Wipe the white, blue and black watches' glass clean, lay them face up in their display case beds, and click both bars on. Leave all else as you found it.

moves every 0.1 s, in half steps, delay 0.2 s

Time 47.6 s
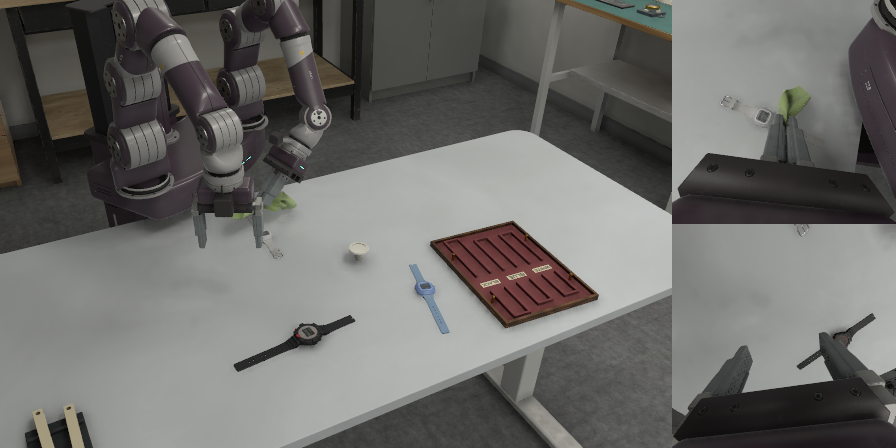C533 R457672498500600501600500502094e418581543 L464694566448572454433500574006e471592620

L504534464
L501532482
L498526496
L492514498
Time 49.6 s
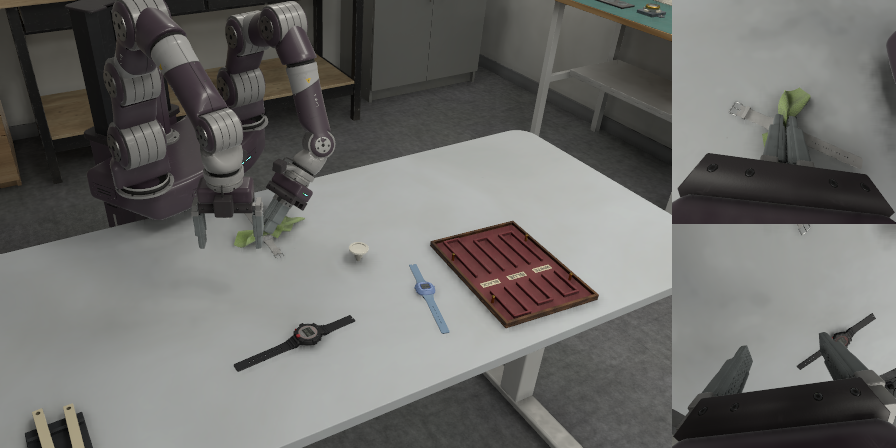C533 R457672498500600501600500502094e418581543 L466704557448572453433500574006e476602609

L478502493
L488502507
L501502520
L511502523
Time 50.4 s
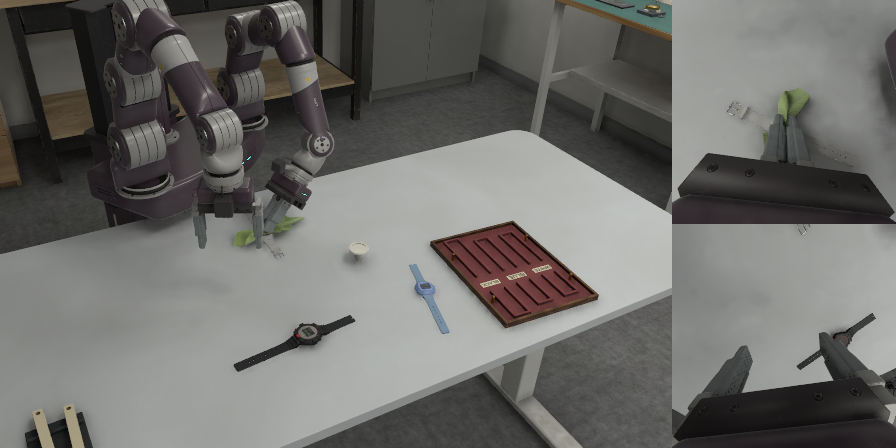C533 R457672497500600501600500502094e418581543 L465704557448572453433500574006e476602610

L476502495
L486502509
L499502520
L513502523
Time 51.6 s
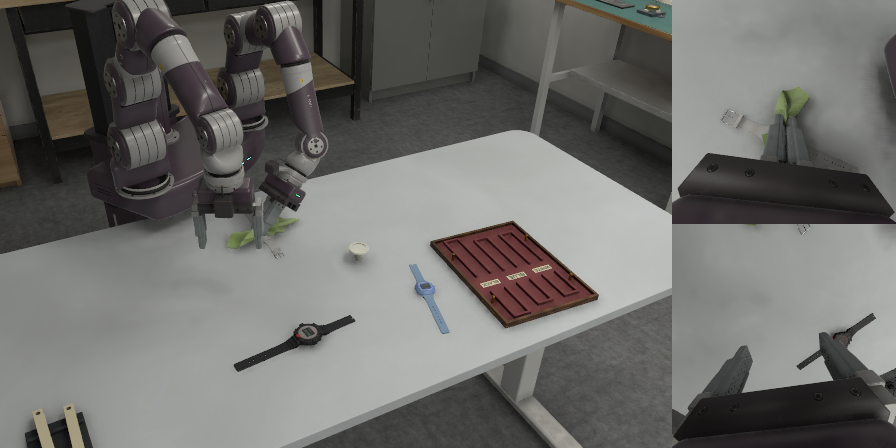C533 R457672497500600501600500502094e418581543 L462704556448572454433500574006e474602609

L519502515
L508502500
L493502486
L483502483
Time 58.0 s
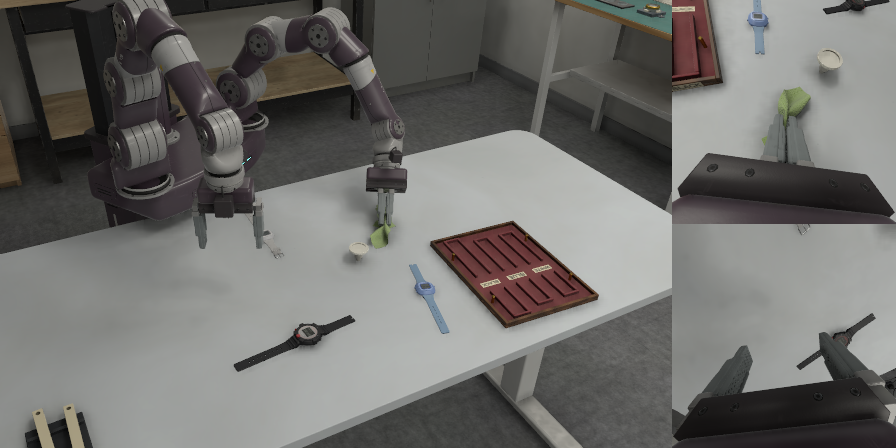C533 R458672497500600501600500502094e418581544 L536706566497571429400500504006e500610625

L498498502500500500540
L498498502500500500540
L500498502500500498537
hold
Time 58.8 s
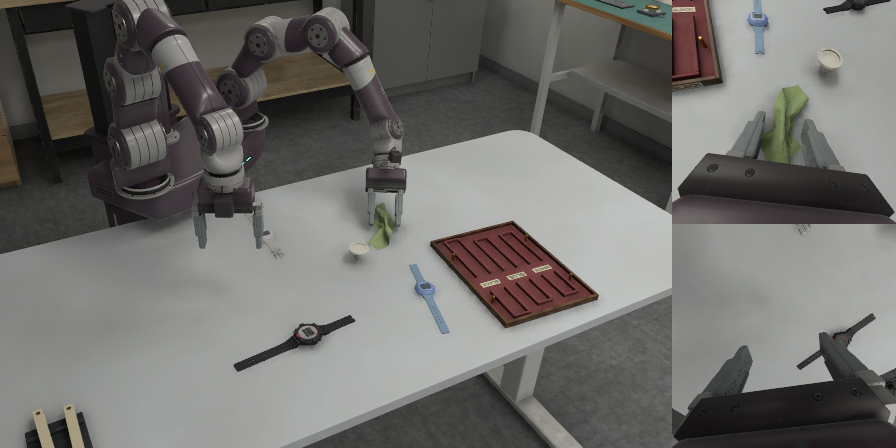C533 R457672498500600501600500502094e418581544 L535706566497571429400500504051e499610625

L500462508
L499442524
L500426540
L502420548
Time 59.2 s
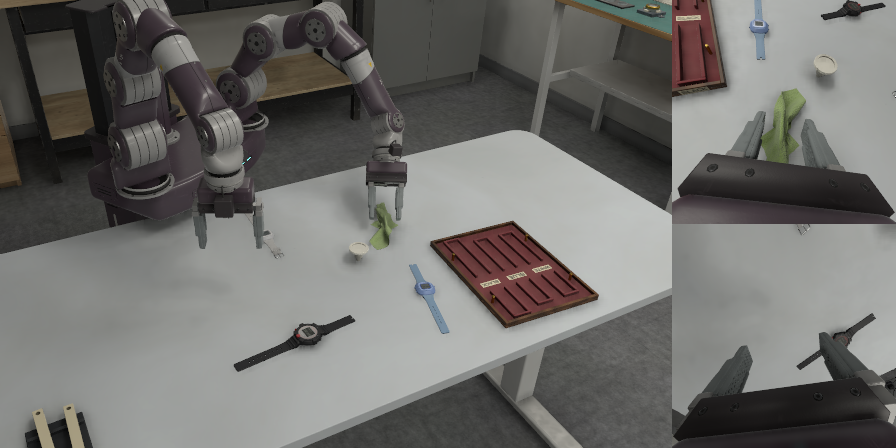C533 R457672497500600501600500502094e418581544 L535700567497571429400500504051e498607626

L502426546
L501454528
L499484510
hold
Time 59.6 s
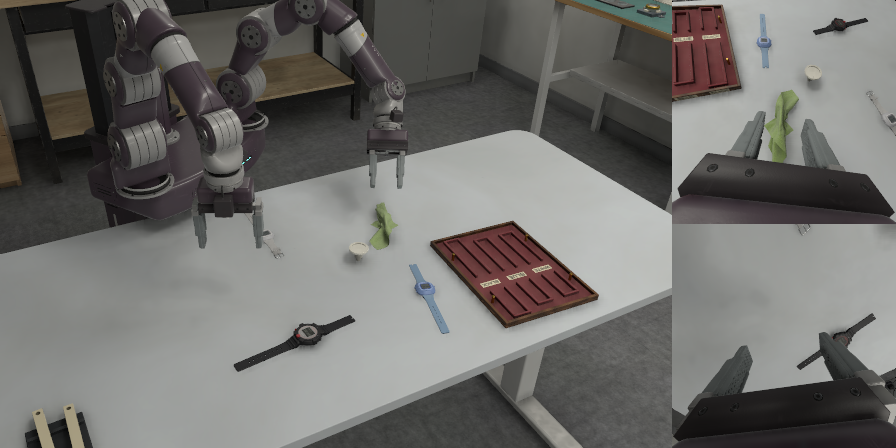C533 R457672498500600501600500502094e418581543 L536684577498571429400501504051e491596634

hold
hold
R498500494496496500500
R497502472488484501500
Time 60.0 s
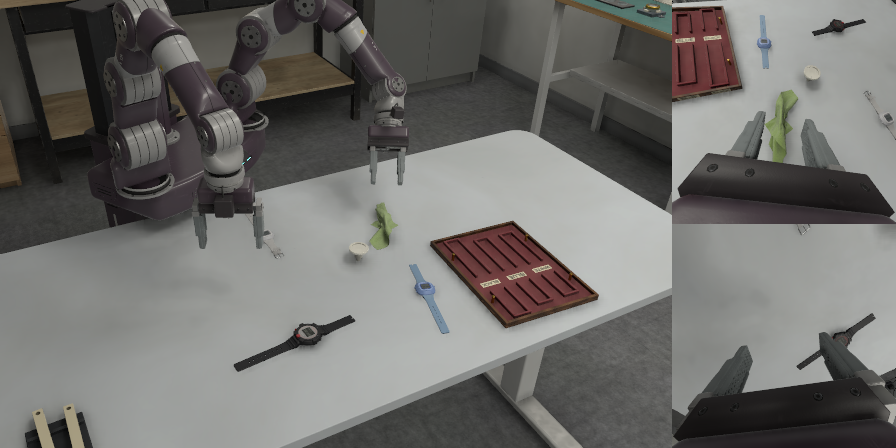C533 R457672498500600501600500502094e418581543 L536684577497571430400500504051e491595634

R499506444478470501500
R502508416468452504500
R508506392456434508500
R519498375445416513500
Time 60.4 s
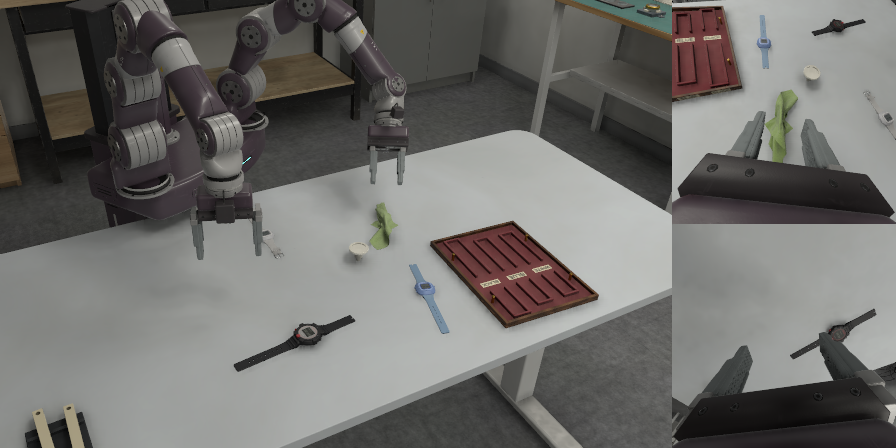C533 R458673488500599489598502519094e419582542 L536684577497571430400500504051e491595634

R533490366439400519500
R553480367433384527500
R576474382426370536500
R597474411424360542500
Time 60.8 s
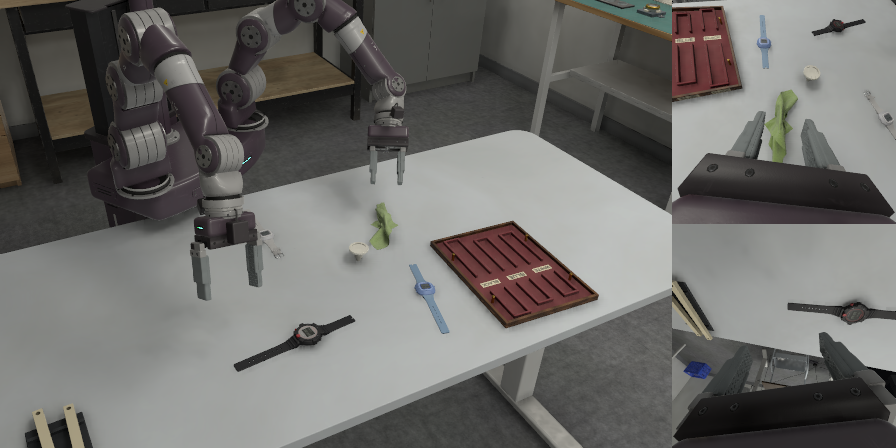C533 R463673461509588453564531571094e422586536 L536684577497571429400500504051e491595634

R611480450419350548500
R615492492417344548500
R611500528416344546500
R600508549414348540500e512544453 Le502504500
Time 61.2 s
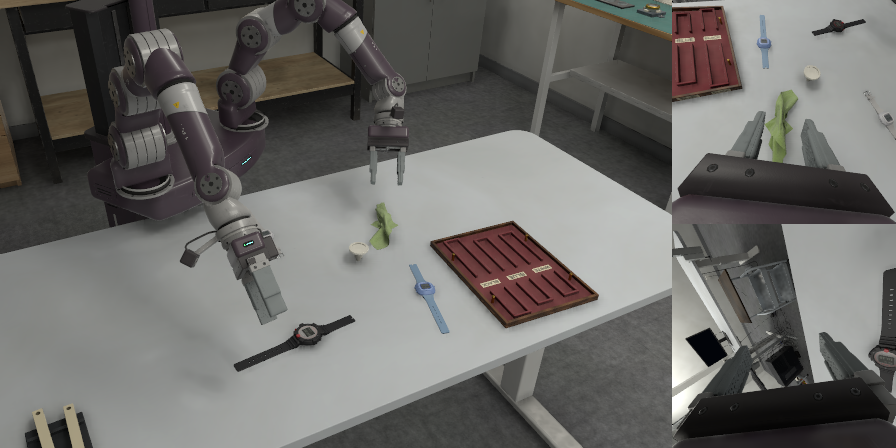C533 R485670445547564440464577553094e425592528 L536684577497571430400500504051e491595634

R579518562414356532500e515546451
R550530571417362524500e512550453
R518542577425368518500e508552454
R490550576435378513500e508550458 L498496502
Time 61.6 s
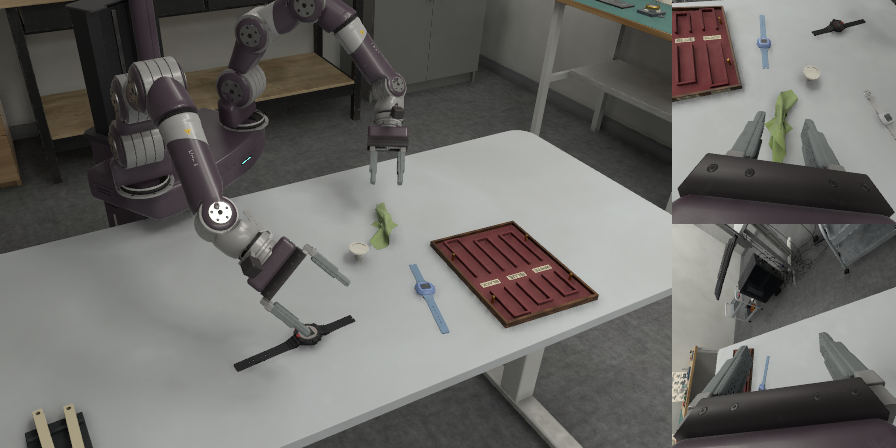C533 R505674455580556478443558442094e428602519 L536684577497571430400500504051e490595634

R467552562445394509500e506546462
R452550546456408506500e500544464
R446544531468424504500e500540470
R449536523476438503500e497534474
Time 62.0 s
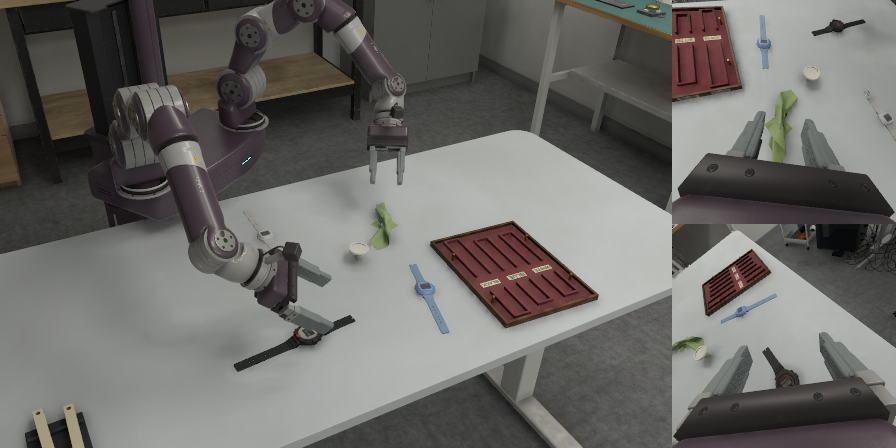C533 R502684469575563520513516402094e429611511 L536684577497571430400500504051e490595635

R459524514484456503500e499524482
R473516511490472501500e501516490
R488508507e502510494
R496500504500496500500e502506498
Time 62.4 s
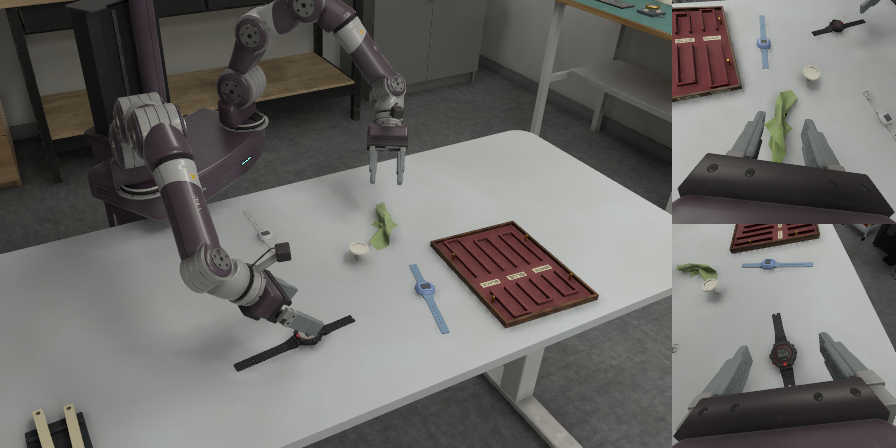C533 R492691473562569537551500414094e429617506 L536684577497571430400500504051e490595635

Re502502498
hold
R500498502500500500474
R506520508
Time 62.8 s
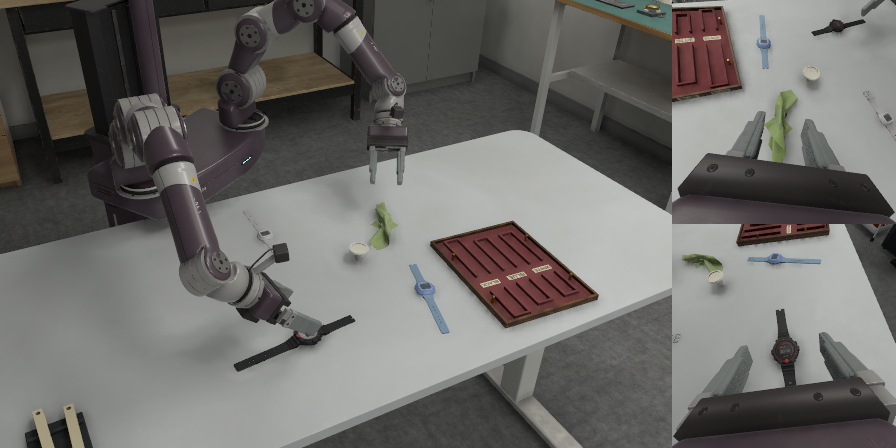C533 R492692474561569539554500416094e429618505 L536684577497571430400500504051e490595634

R515550517
R521564521
R517558517
R509544513
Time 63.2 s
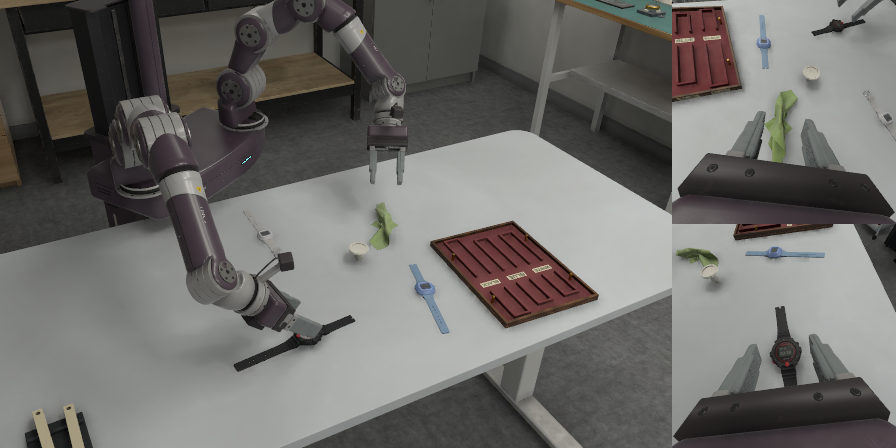C533 R494700476561569539554500416068e430621504 L536684577497571430400500504051e490595635

R504528506
R500514502
R498504502
hold
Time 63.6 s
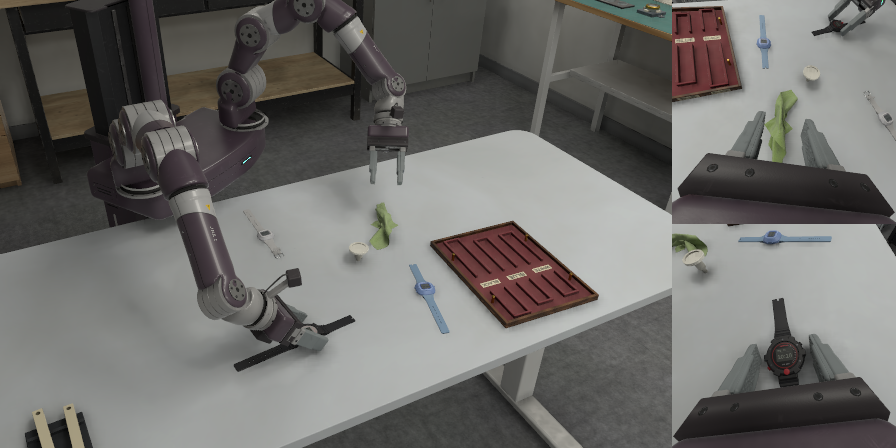C533 R496708478561569539554500416068e433627503 L536684577497571430400500504051e490595635

hold
R498496502
R498490502
hold
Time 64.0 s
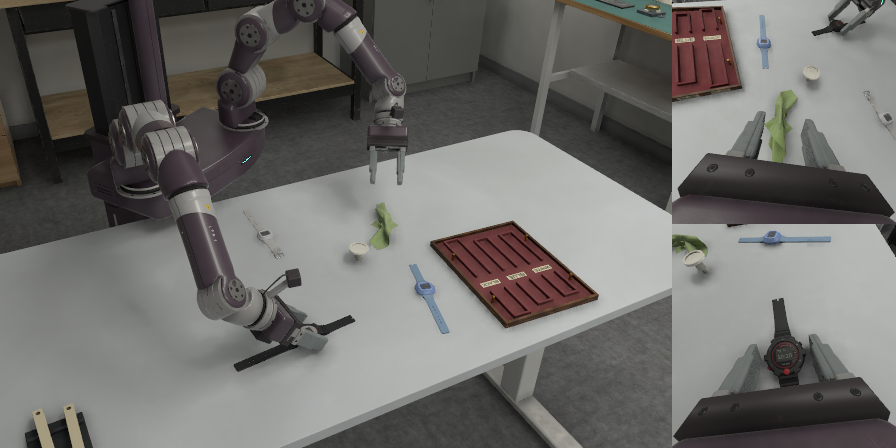C533 R496708478561569539554500416068e433628503 L536684577497571430400500504051e490595634

R500492502
hold
hold
R498498502500500500497
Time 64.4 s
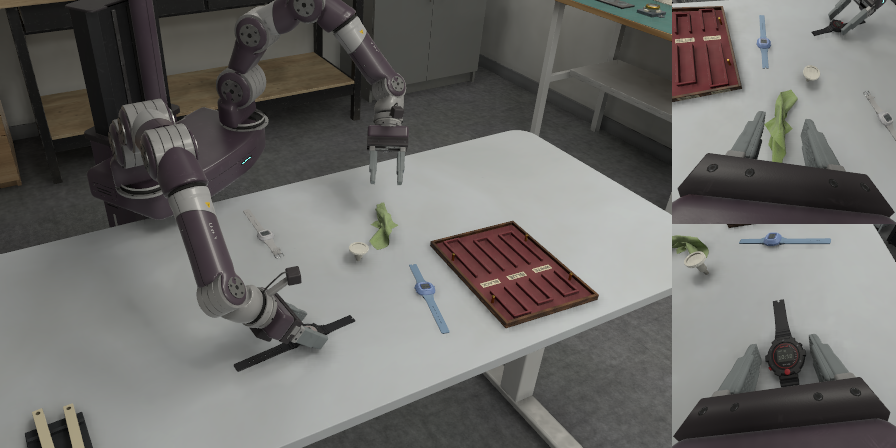C533 R496707478561569539554500416068e433626504 L536684577497571430400500504051e490595635

hold
R498496502500500500497
hold
R500498502500500500497
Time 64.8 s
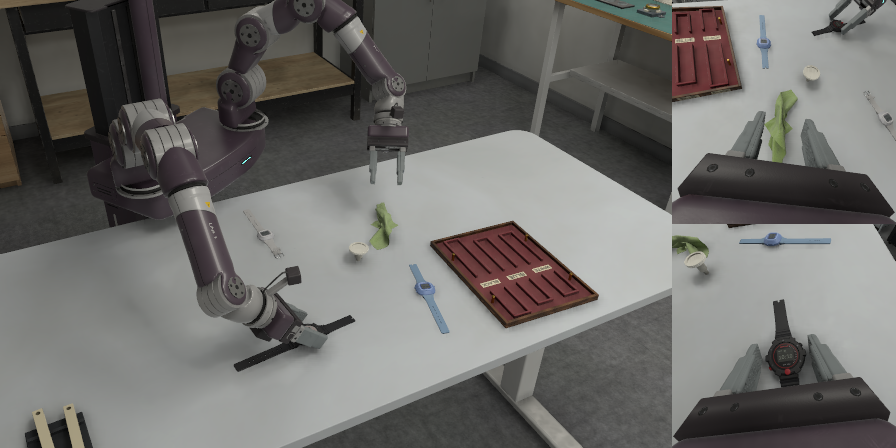C533 R496707478561569539554500416062e433626504 L536684577497571430400500504051e490595635

hold
R500498502500500500497
hold
R498498500498500500497
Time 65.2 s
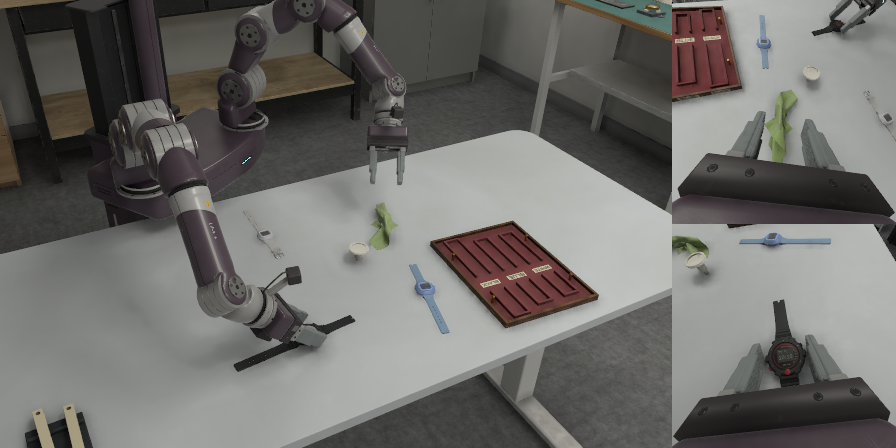C533 R496707478561569539554500416056e433626504 L536684577497571430400500504051e490595635

hold
R498498502500500500497
hold
R500498502500500500497
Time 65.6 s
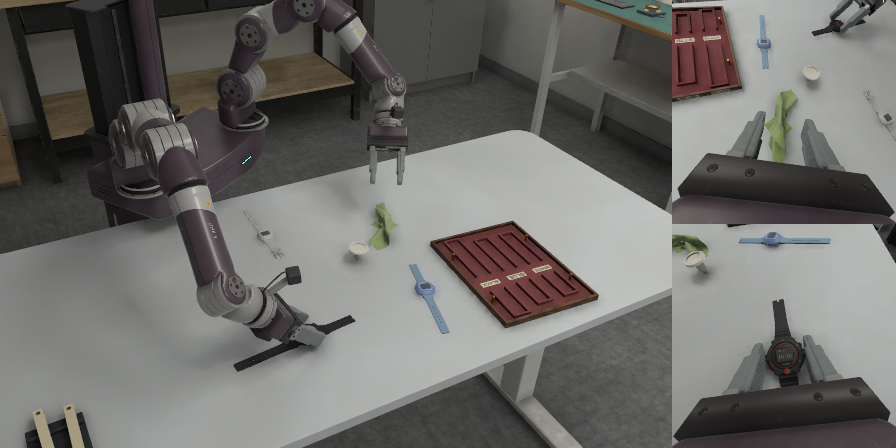C533 R496707477561569539554500416052e433626504 L536684577497571430400500504051e490595635

hold
hold
hold
hold
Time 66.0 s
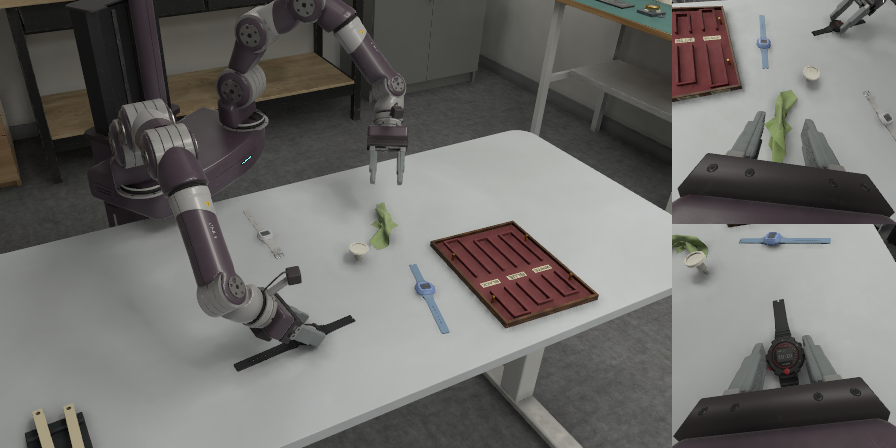C533 R496707478561570539554500416051e433626504 L536684577497571430400500504051e490595634

hold
R500474502
R500446502
R498420504
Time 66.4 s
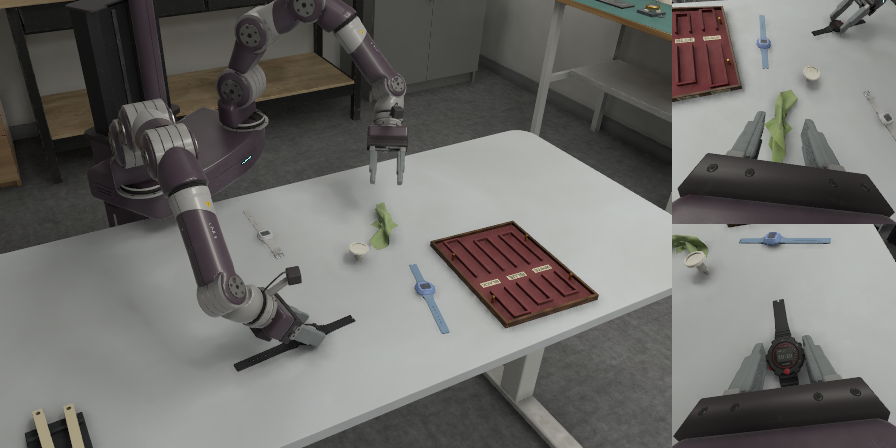C533 R496707478561569539554500416051e433626504 L536684577497571430400500504051e490595634

R498402502
R498394502
R500402502
R500438502
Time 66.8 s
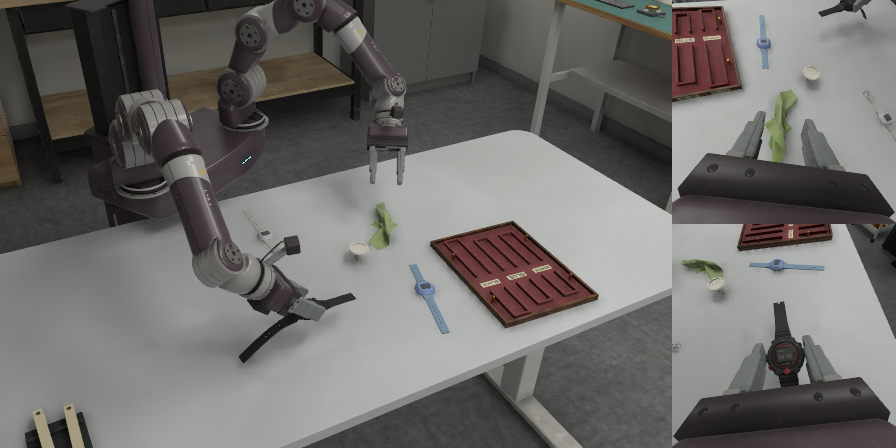C533 R496689478561570538553500416051e431616507 L536684577497571430400500504051e490595635

hold
hold
hold
hold
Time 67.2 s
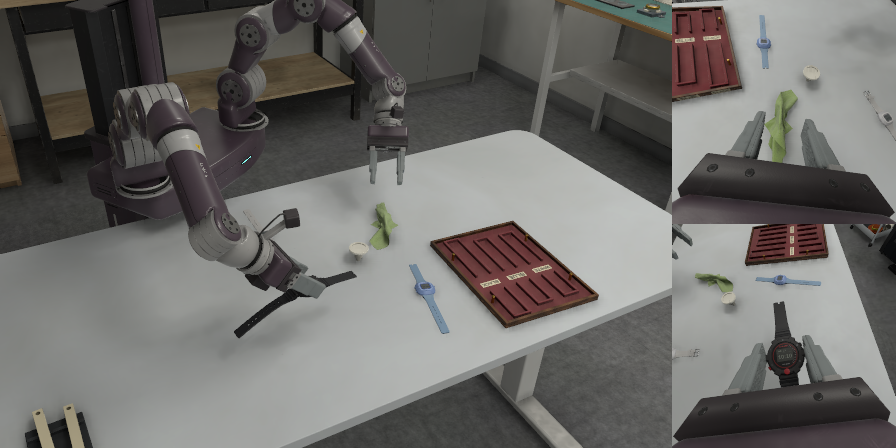C533 R496678478561570538554500416051e429610510 L536684577497571430400500504051e490595635

hold
B502504500
B505511500
B508519499
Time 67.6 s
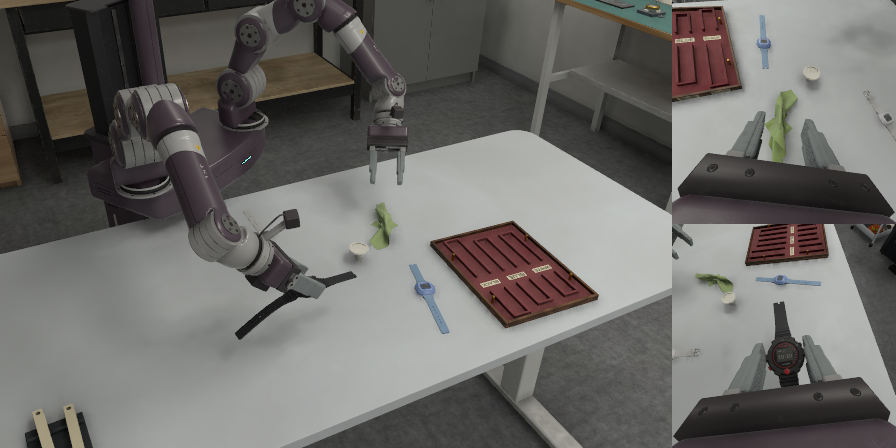C533 R496678478561569539554500416051e429610510 L536684577497571430400500504051e490595635

B512526499
B515533499
B517540499
B520545499
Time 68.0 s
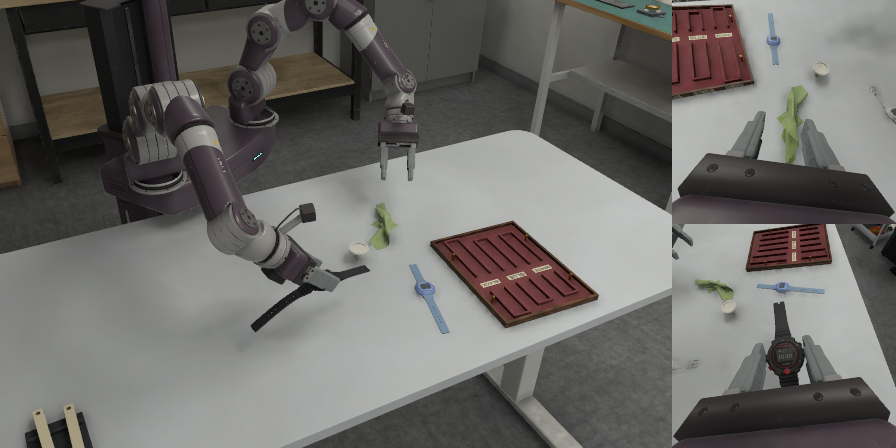C533 R504678484561569539554500416051e436610515 L544684583497571430400500504051e497595639

B523550498
B525555498
B526560498
B527561499
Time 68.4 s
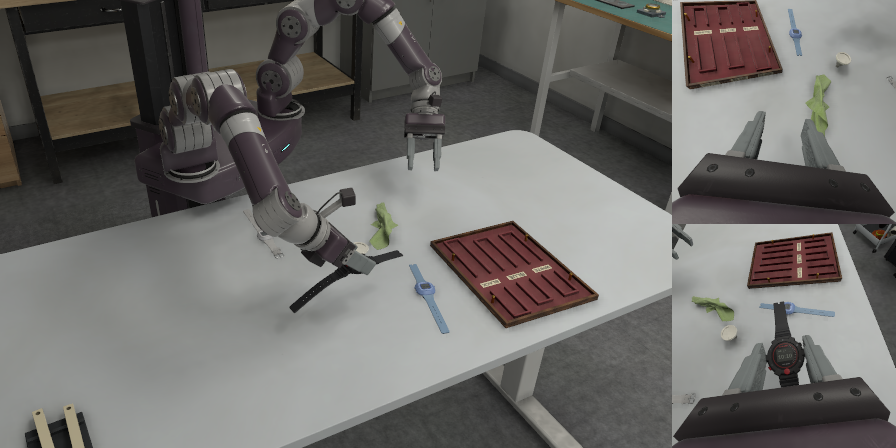C533 R521678496561569538553500415051e453610528 L562684596497571430400500505051e514595652

B529564498
B529563498
B528563498
B527562498
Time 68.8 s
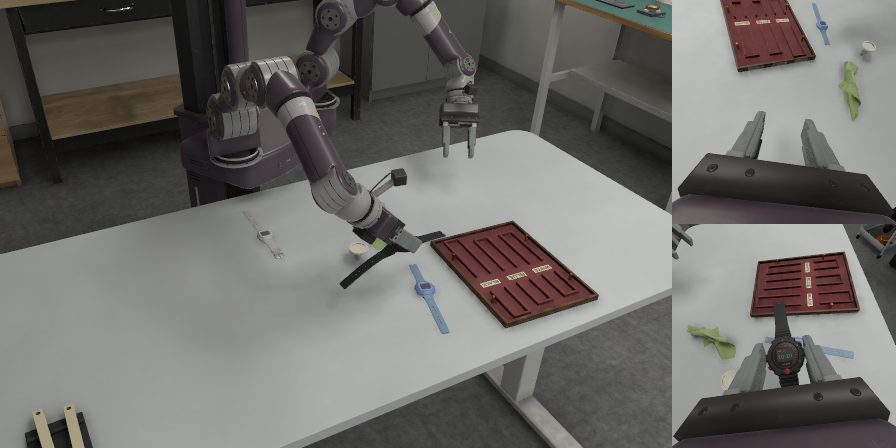C533 R545678514561569538553500415051e476610545 L586684613496571430400500506051e538595669

B526559498
B526557498
B524553499
B521547499
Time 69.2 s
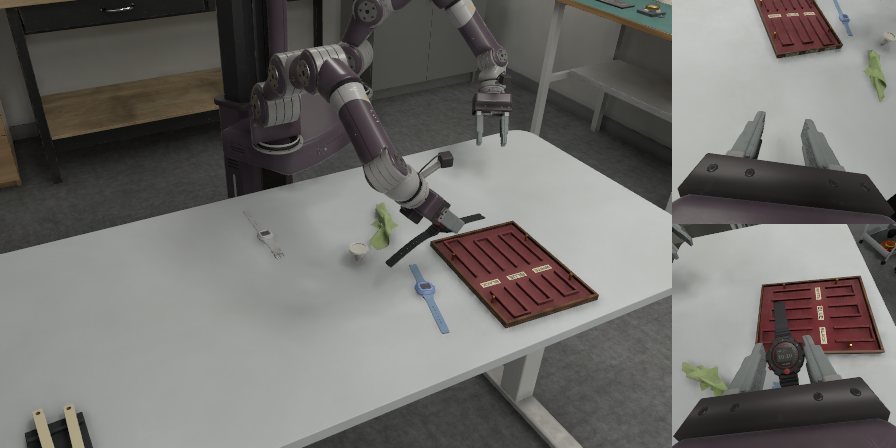C533 R568678531561569537552500415051e499610563 L610684630496571430400500506051e562595686

B518541499
B516536499
B513530499
B510522499
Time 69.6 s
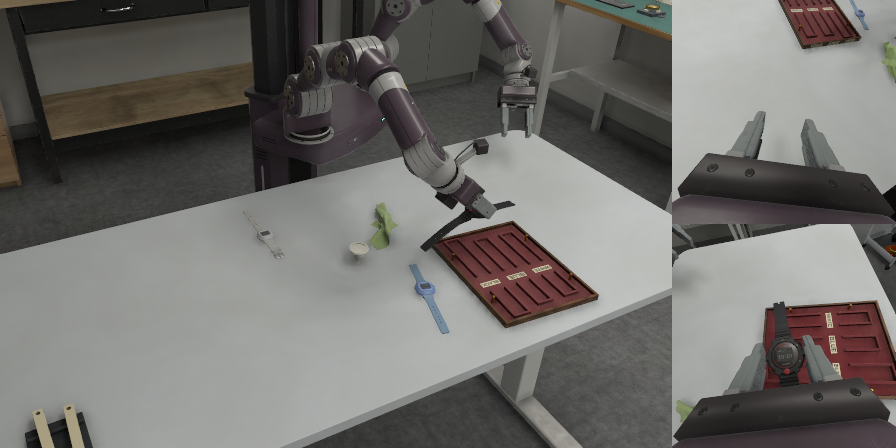C533 R585678544561570537552500415051e518610576 L627684642495571430400500506051e581595699

B507514499
hold
hold
hold
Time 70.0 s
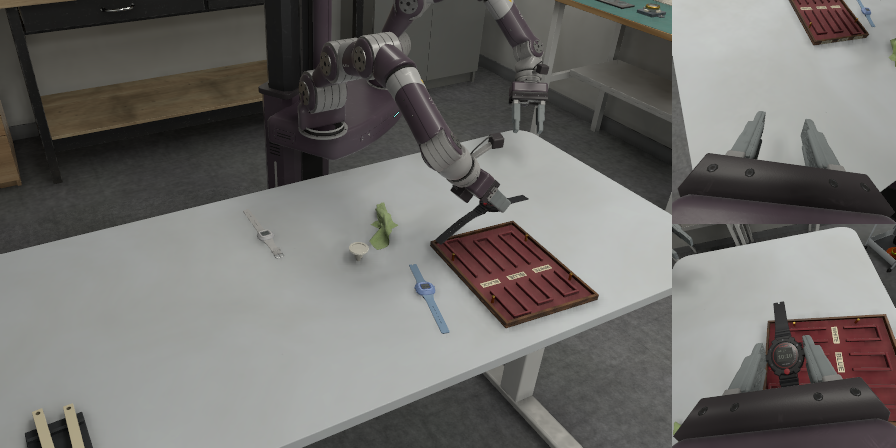C533 R593678549561570537552500414051e527610583 L635684647495571429400500507051e591595706

hold
hold
hold
hold
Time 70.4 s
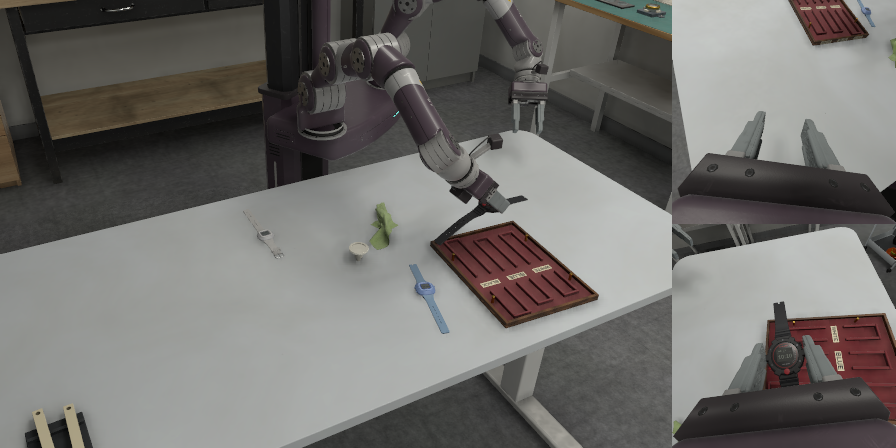C533 R592678548562569537552500414051e527610583 L635684647495571430400500507051e591595706

R498496502
hold
hold
R500498494500514500500
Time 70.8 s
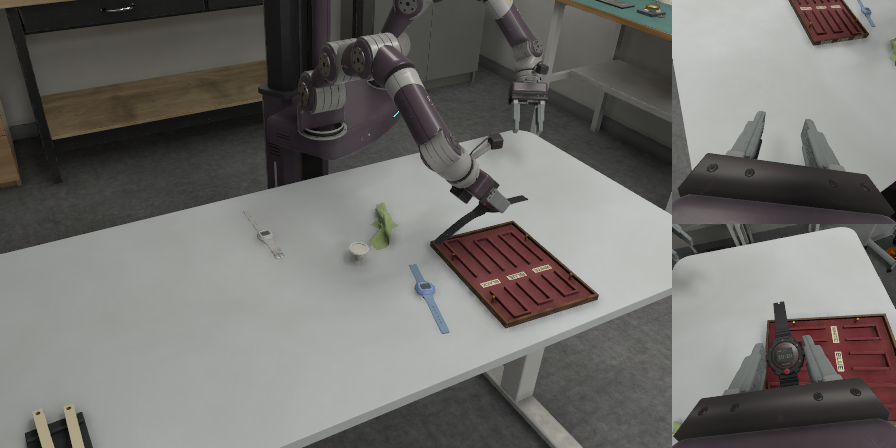C533 R592678548562569537552500414051e527610583 L635684647495571430400500507051e591595706

R501498488500530500500
R499498486500536500500
R499498484500536500500
R501500484500534500500
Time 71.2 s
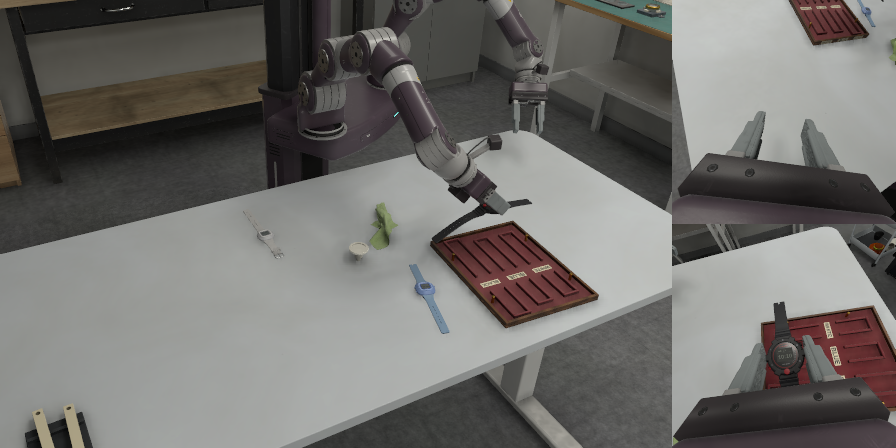C533 R593678546566569528539500408051e526608584 L635684647495571430400500507051e591595706

R499500484498534500500
R499498484498534500500
R499498484500536500500
R497500484500536500500
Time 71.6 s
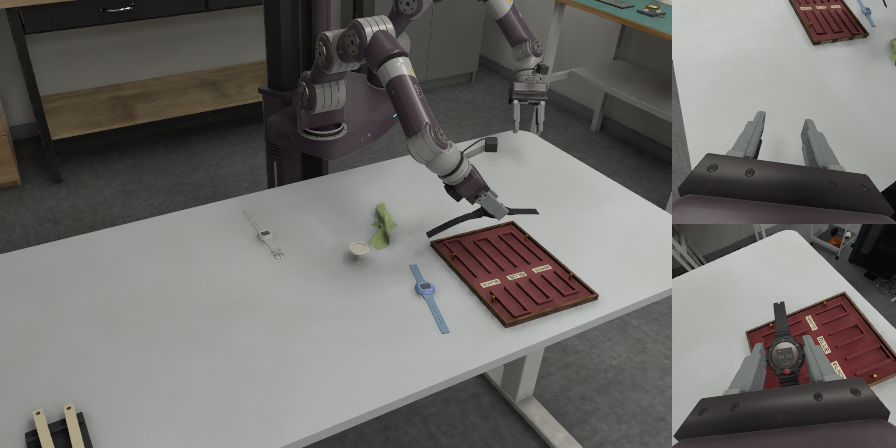C533 R593679542571569509513500401051e524603589 L635684647495571430400500507051e591595705

R497500484500534500500
R497498484500534500500
R497498486500536500500
R497498486498536500500
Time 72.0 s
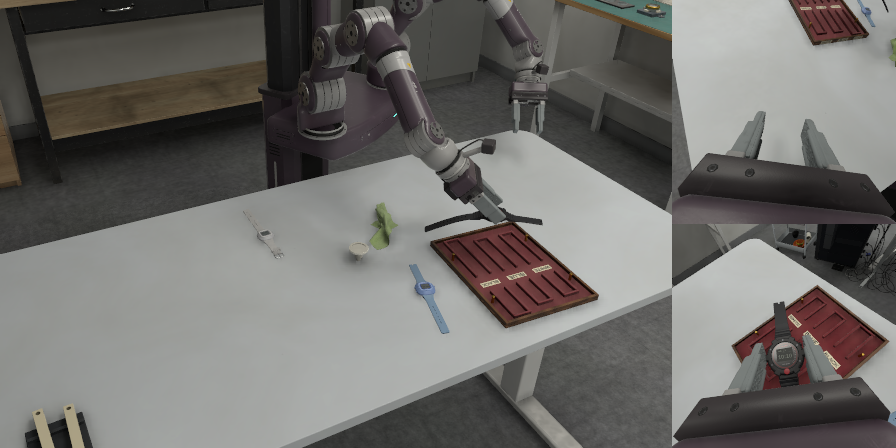C533 R592679538571569491486501401051e523600593 L635684647495571430400500507051e591595705

R495498484498534500500
R495498484500534500500
R495500486500536500500
R495500486500536500500
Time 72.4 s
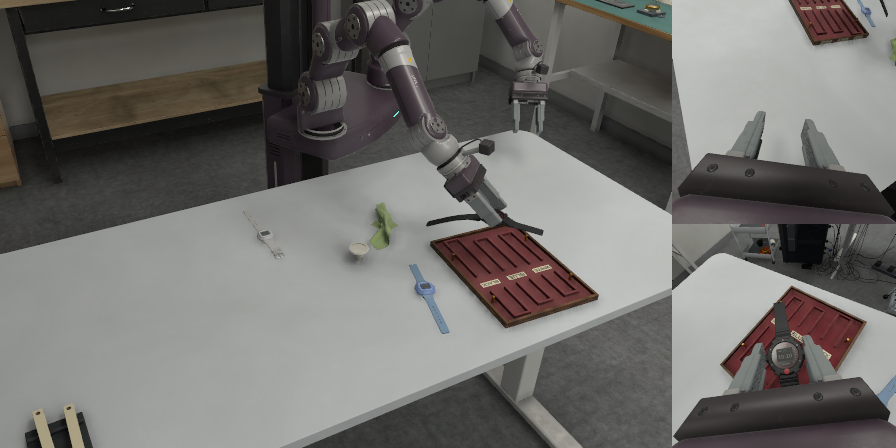C533 R592680534566569470458501409051e524597598 L635684647495571430400500507051e591595705

R495500486500534502500
R495498486500534500500
R493500486498534500500
R493502486498534500500
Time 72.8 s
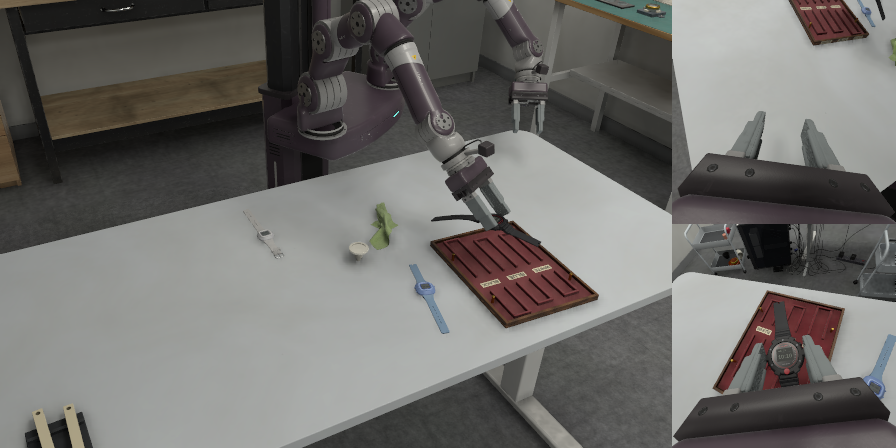C533 R591680531556570455437500422051e526597601 L635684647495571430400500507051e591595705

R493502486500536500500
R493500488500536500500
R495504490500534500500
R495514490500532500500
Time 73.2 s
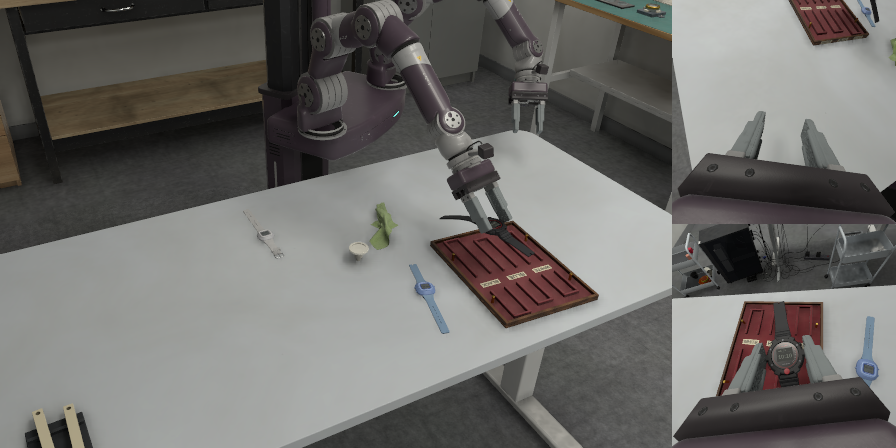C533 R589681527542570442419500442051e528599603 L635684647495571430400500507051e591595705

R495524490500528500500
R496516494498516500500
hold
hold
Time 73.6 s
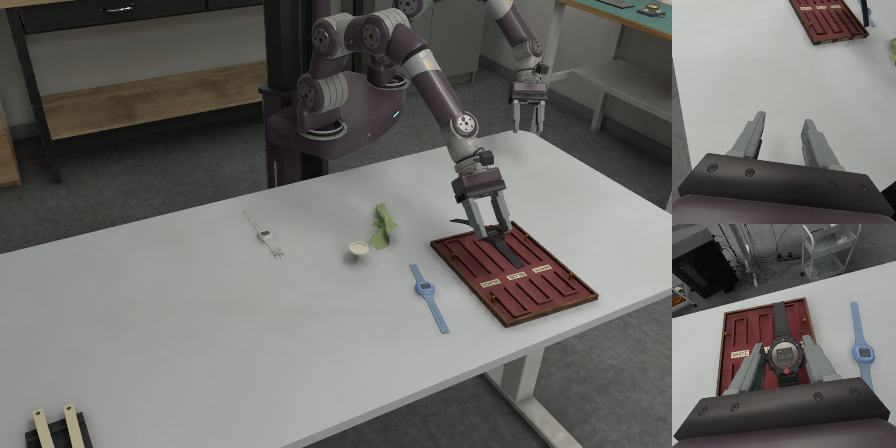C533 R588685525528570434408500461051e532604604 L635684647495571430400500507051e591595705

hold
hold
hold
R499510472500498500500
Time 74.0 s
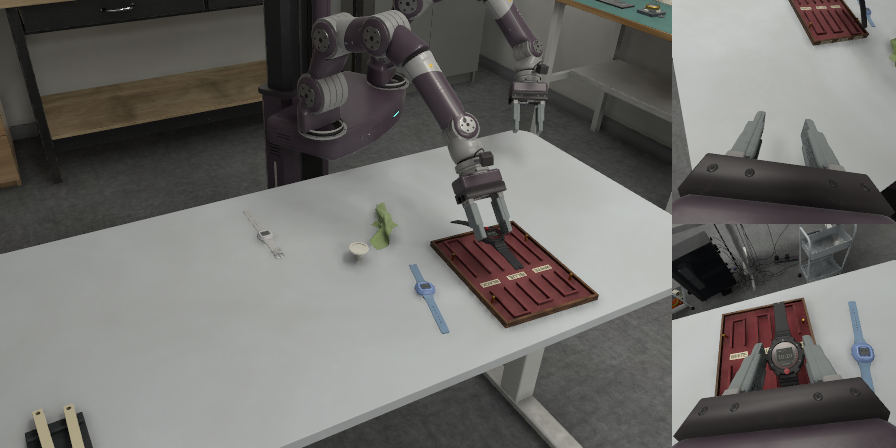C533 R588685525528569433408500462051e532605604 L635684647495571430400500507051e591595706

R499524448502498500500
R501538450
R500546464
R499550484
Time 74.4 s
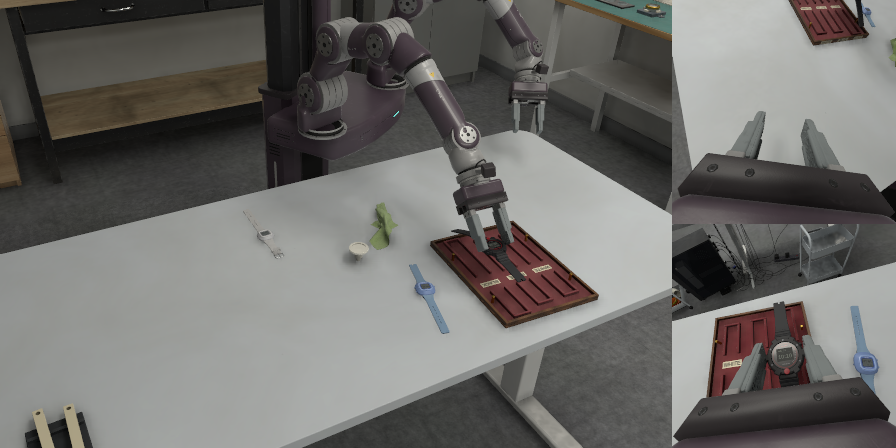C533 R588690516528570435408500461051e535610597 L635684647495571430400500507051e591595706

R498550496
R498544500
R500534502
R500524502
